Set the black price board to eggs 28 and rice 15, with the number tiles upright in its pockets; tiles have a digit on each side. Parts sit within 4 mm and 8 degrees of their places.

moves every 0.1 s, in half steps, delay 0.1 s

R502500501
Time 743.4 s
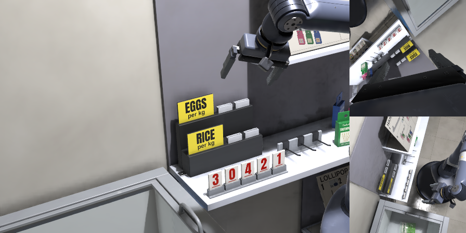C525 R535627563466582547406472482110e633592566

B499505500
B497517500
B494532500
B491545500
B490551500
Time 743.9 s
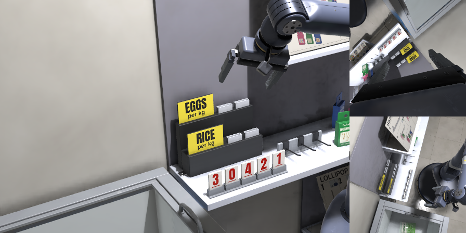C525 R533627554466582546406471482110e631592559

B490550500
B492543500
B494530500
B498514500
hold
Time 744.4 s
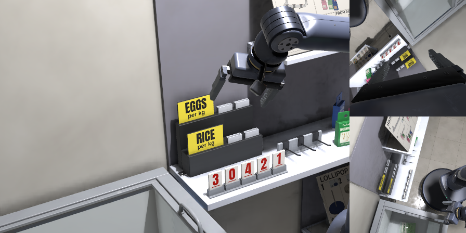C525 R527627532466582547406472482110e625592535

hold
hold
hold
R502502501
R502510504e500510500
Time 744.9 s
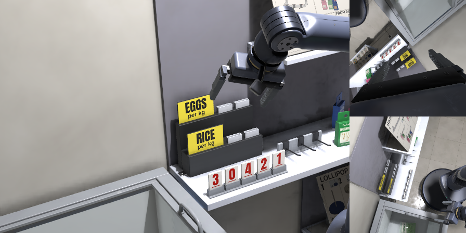C525 R527627532466582547406472482110e625592535

R500522503e500524500
R500532500e500536500
R500542500e500542500
R502552501e502544501
R500552503e502542501
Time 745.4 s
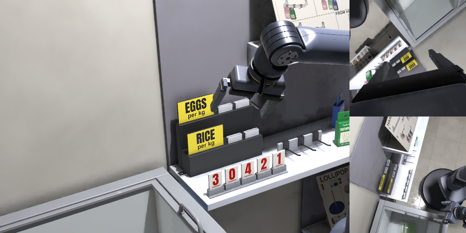C525 R527638533466582547406472482110e625601535

R500542503e500540500
R502540501e500540500
R502540501e500540500
R500538500e500540500
R500538500e500540500
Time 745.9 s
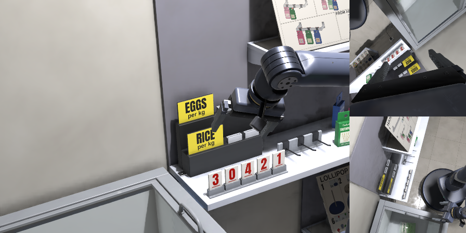C525 R527648533466582547406472482110e625610535

R502540501e500540500
R500538503e500540500
R500540503e500540500
R500538500e500540500
R502538501e500540500
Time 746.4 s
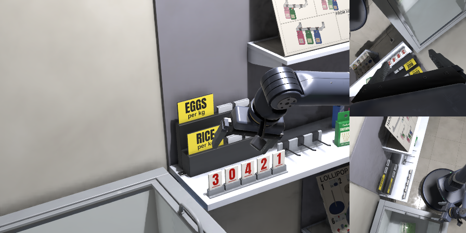C525 R527660533466582547406472482110e625623535

R502538501e500540500
R500538503e500540500
R500534500e498540499
R500526500e498538499
Re498522499
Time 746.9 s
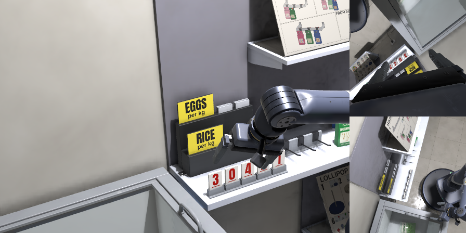C525 R527669533466582547406472482110e625632535

hold
hold
hold
hold
R501508508497502500460
R498516517492506501460
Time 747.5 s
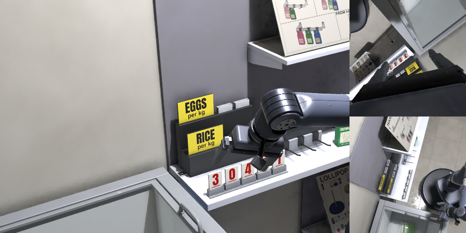C525 R527669533466582547406472482110e625634535

R497524534483512501460
R495534551477518502460
R495544570469524505460
R496550581465528510460
R498546585464534514460
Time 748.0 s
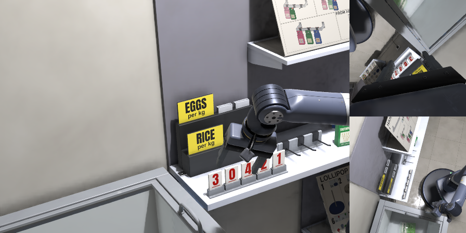C525 R526677543471589536405469500074e626635532

R498544585466538518460
R498540588466540521468
R498538591468542525500
R500534592472544526500
R503532592475546529500
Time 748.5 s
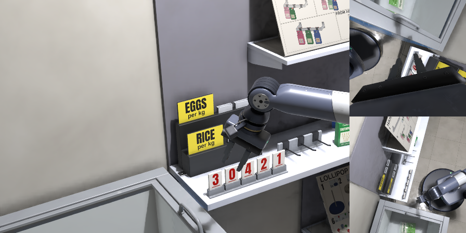C525 R525689567464592517419460543029e624634524

R505528592480548530500
R509526590482548530500
R510520580486544525500
R511516567490536521500
R508510546494524516500
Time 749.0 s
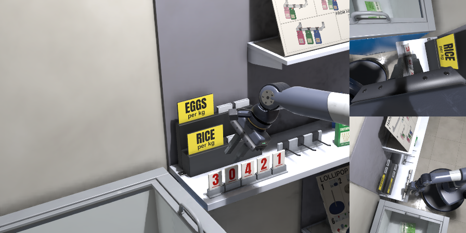C525 R526696591448583518457456579024e618634523

R505506528498516509500
R504502511
R502502504500502500500
hold
R500500500
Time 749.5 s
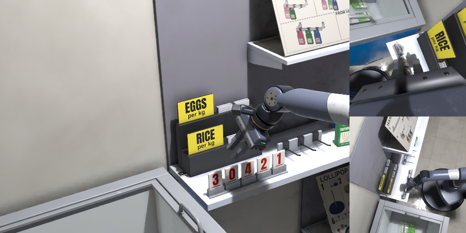C525 R527698598444580523472456585024e616634524

hold
R502504501498500496500
R502510504494498489500
R501518508486496477500
R499524510479496466500
R501528511476496458500
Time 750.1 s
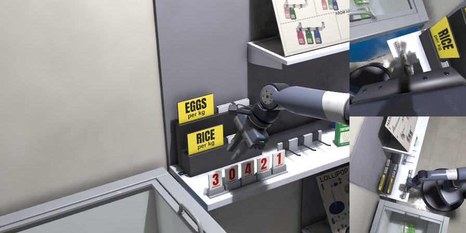C525 R528700599452586518467463587024e612633528

R502530510474494454500
R502536507476496458500
R500540503481496467500
R498542499489498482500
R497540497
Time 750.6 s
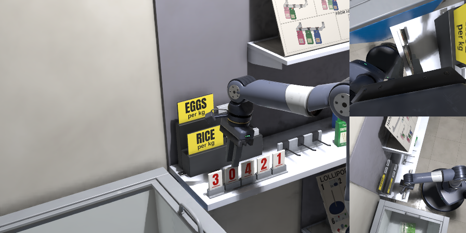C525 R528709601486599496456497590024e595636545

R497530497
R498518499500500500476
R500508500
hold
hold
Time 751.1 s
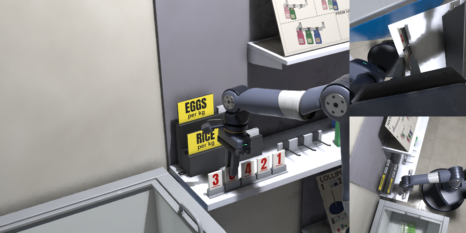C525 R527716601489599495455500590012e592637547

hold
hold
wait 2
R501486498
R501468498500502500500
R500442500500514500500
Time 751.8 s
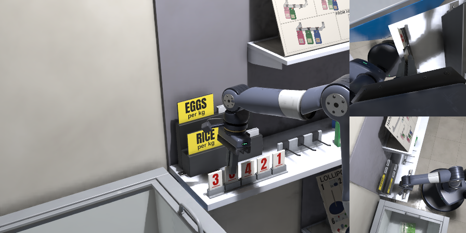C525 R527713600489599495456500590005e593636547

R502424501500530500500
R502416501500554500500
R505424504500574500500
R517442517500584500500
R531460532500590500500
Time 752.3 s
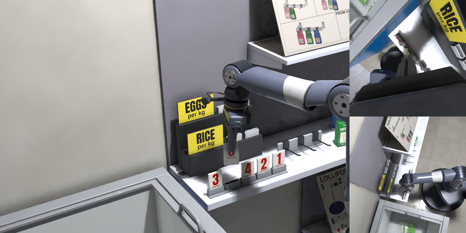C525 R528694602488599501508500600005e597635543

R538478541500592500500
R542488544500592500500
R542494544500592500500
R540496542500592500500
R540498542500592500500
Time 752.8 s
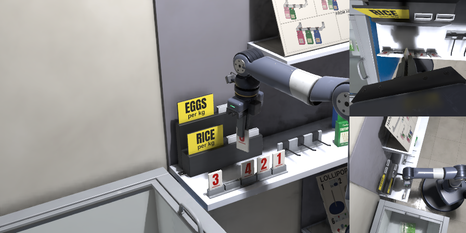C525 R538690613492599509576500565005e598635544

R540498542500594500500
R537500545500594500500
R533502547500592500500
R529502552500592500500
R524502555500592500500
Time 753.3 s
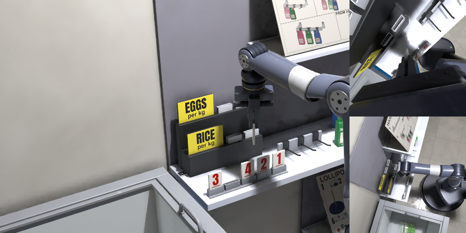C525 R547691625501599512599501484005e597636549

R517502560500590500500
R509504566500588500500
R499506568500580500500
R491506566500566500500
R488504551500542500500
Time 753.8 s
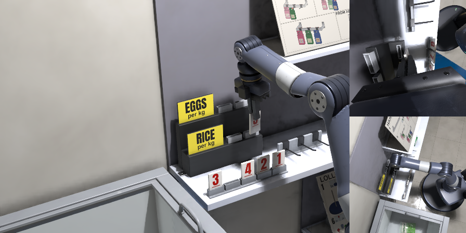C525 R550692642509599506557500418005e589643565

R490502533501520498500
R494500516
R497500503
hold
hold
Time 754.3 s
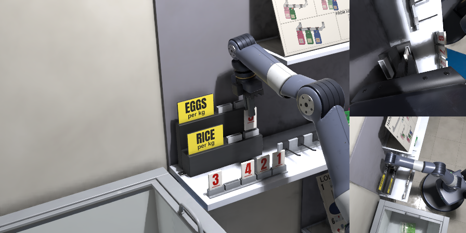C525 R547692649511599506545500411005e584649574

hold
hold
R501498498
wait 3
R504502498
R504504498
R503508497
R501510498
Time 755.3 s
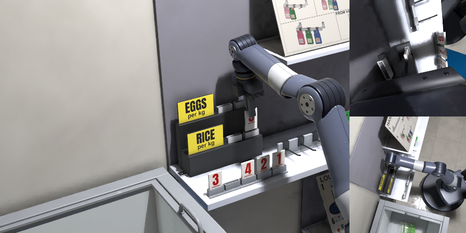C525 R548693648510599506545500411005e585649574

R501510498
R501510498
R501510498
R501510498
R501510498
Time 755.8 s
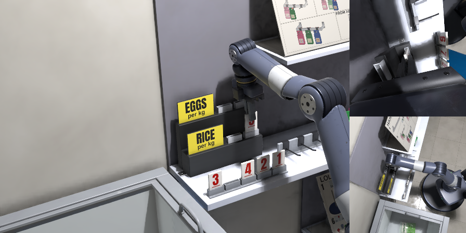C525 R548696648510599506545500411005e585648573

R501508498
R501506498
R501504498500500500517
hold
hold
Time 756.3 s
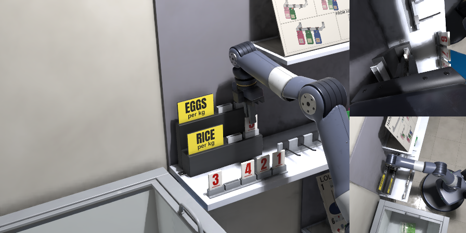C525 R548698648510599506545500411013e585648573

hold
hold
hold
R498486499
R495468496
R489448485
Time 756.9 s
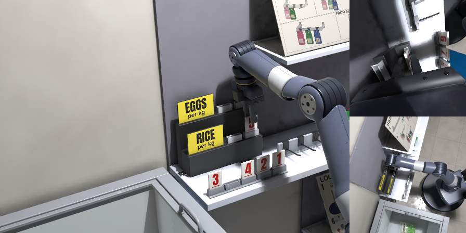C525 R547696648510599506545500411022e585648573

R481440470499500502503
R463464442499500504500
R447496415499500504500
R442516399496500505500
R442524399495500506500
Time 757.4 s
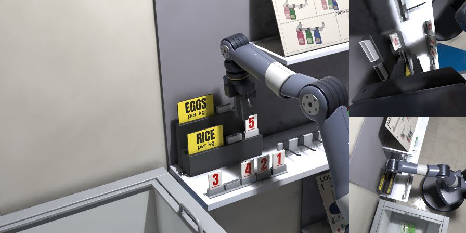C525 R538689633508600505545501411025e584645566

R445528402496500507500
R446530403496500507500
R445534405496500507500
R447538409498500506500
R451544416498500506500
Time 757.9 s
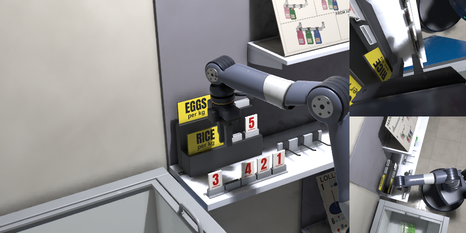C525 R523697607502600502545500411025e586640553

R461548429
R477542456
R489532480499500502500
R497516495
hold
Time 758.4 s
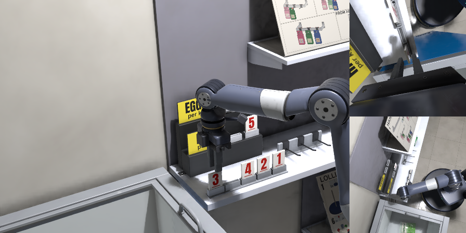C525 R515708594500600501545500411025e585639547

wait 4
R502498501
hold
R502500501
hold
hold
R500502500
R500508500
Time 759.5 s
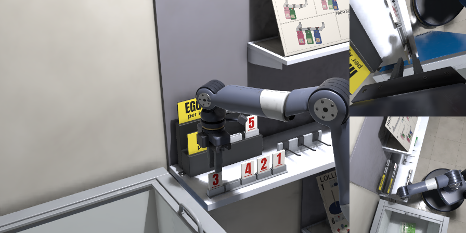C525 R515708594500600500545500411025e585639548

R500516500
R500524500
R500528500
R502526501
R503518500
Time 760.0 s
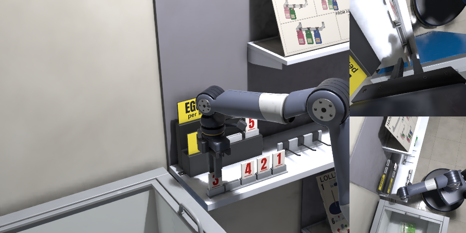C525 R515713594500600500545500411025e584639548

R503512500
hold
R500502500
R500500500500500500475
hold
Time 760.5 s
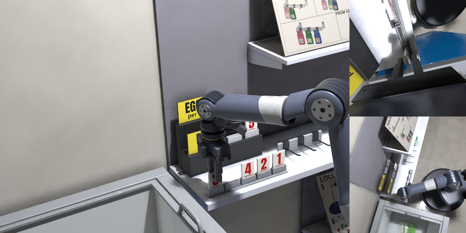C525 R515716594500600501545500411025e583639548

hold
hold
hold
hold
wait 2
R503484500
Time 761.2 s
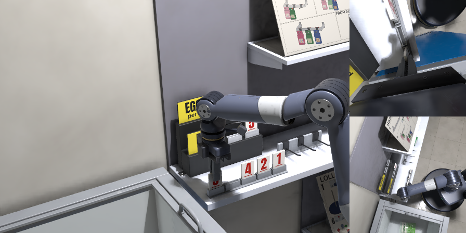C525 R515717594500600500545500411005e583639548

R503468500
R500442500500488500500
R500424500500470500500
R500418500500446500500
R503426503500426500500
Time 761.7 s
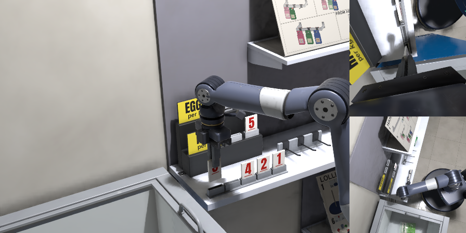C525 R515703594500600501558501419005e585639547

R515442516498414499500
R529458530498410499500
R535476539498408499500
R538486541500408500500
R538492541500408500500
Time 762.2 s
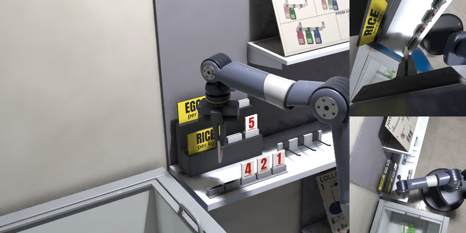C525 R522691602500600500600500496005e587638549

R538496541500408500500
R537498543500406500500
R537498543500406500500
R534500543500406500500
R532500546500406500500
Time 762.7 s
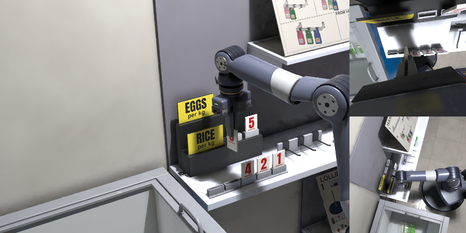C525 R531690614500600500568500574005e589639553

R527500552500408500500
R521500555501408498500
R514504560501410498500
R506504563500412500500
R497504568500418500500
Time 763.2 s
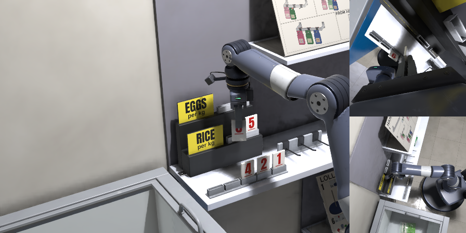C525 R536691628500600500498500600005e587642560

R489504565502430501500
R487506549502456501500
R488504532500482500500
R494500516500494500500
hold
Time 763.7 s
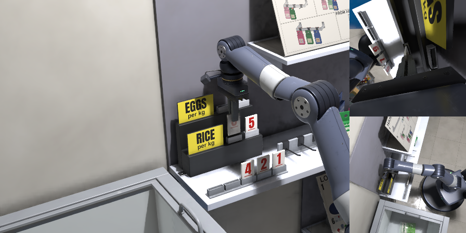C525 R533692641501600500456501590005e581650573

hold
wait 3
R500498497
hold
hold
R501500498
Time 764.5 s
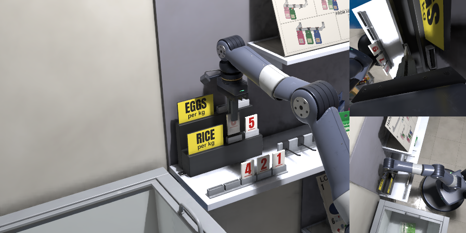C525 R533692641500600500455500589005e580650574

hold
hold
hold
R504502498
R504506498502500501500
R503508500
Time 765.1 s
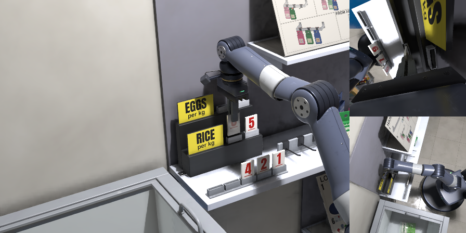C525 R533693641500600500455500589005e581650573

R501508498
R501510498
R501510498
R501510498
R501510498
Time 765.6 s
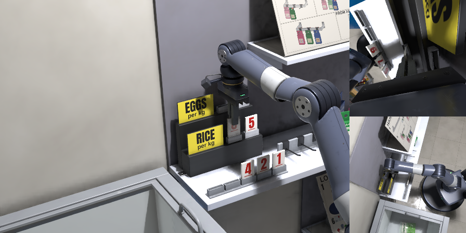C525 R533696641500600500455500589005e581649572

R501510498
R503510500
R503508500
R501506498500500500517
hold
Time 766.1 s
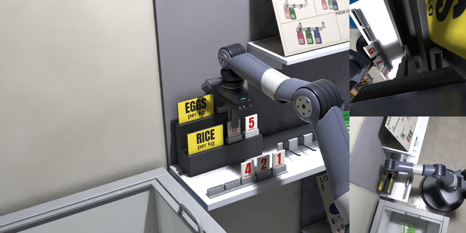C525 R533698641500600500455499589005e582649572

hold
hold
hold
hold
hold
R500486500
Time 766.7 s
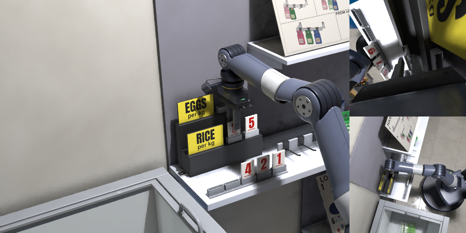C525 R533699641500600500455499589022e582649572

R501472498500502503500
R501458498502516513500
R503452497508532525500
R505466491514550539500
R505484485518566550530
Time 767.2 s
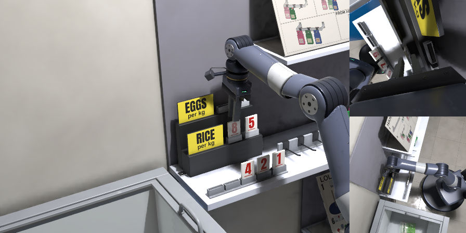C525 R533690641487599505471491595022e585646569

R507494482520572557500
R506498484518574558500
R506500487520574557500
R506506490518572555500
R507508492516562548500
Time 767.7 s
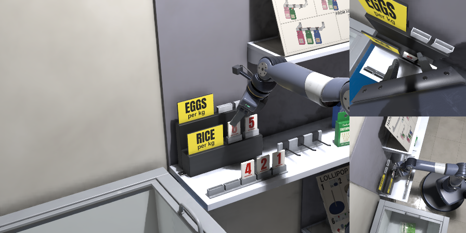C525 R534689637455579543546479587052e603634543

R505510497514550539500
R504510498512546535500
R501512498509538529500
R500516500509528523500
R500520503507524519500
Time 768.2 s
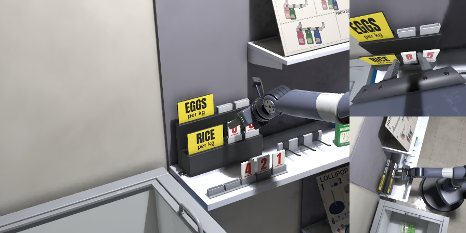C525 R535692636457557570582493557052e610633531

R500520503506522518500
R498522506502516513500
R496524510
R498518509
R500508503
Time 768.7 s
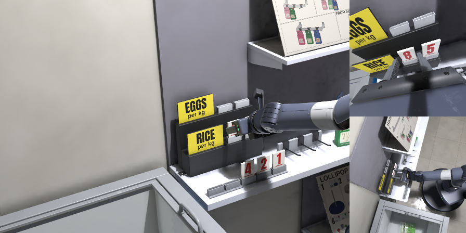C525 R534698638461550577589501545052e607633534

hold
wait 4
R500500503
hold
hold
hold
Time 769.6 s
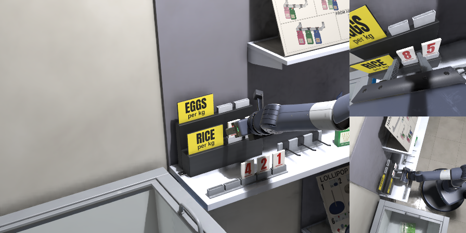C525 R534699638461550577589501545052e607633535

R499500504503500500500
R496502510
R493508518
R490512523
R493512520501502498500
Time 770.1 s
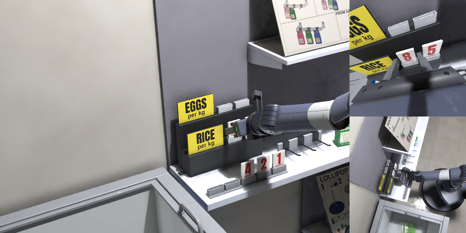C525 R533700640461549578589500545052e605634537

R497508513
R498502506
hold
hold
R501500498499500502482
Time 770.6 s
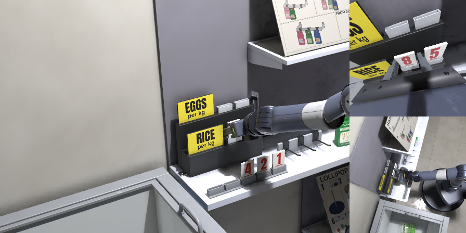C525 R532702644462549578590499544052e602634540

hold
hold
hold
hold
hold
R500484500
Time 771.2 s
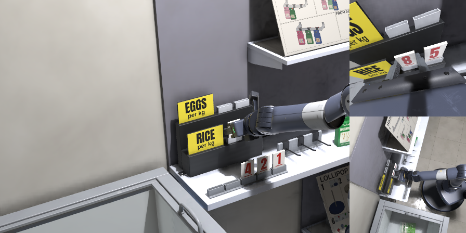C525 R532702643461549578590500544043e603634540

R500466500
R500434500504500501500
R505408504510500504500
R521398518516500509500
R538406538522500511500
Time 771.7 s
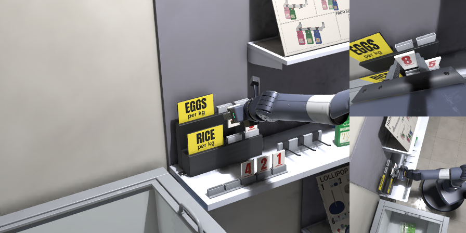C525 R534683645460543581590500544043e607633534

R546430560516500509500
R544462575509500505500
R523486565
R503498542
R497500521
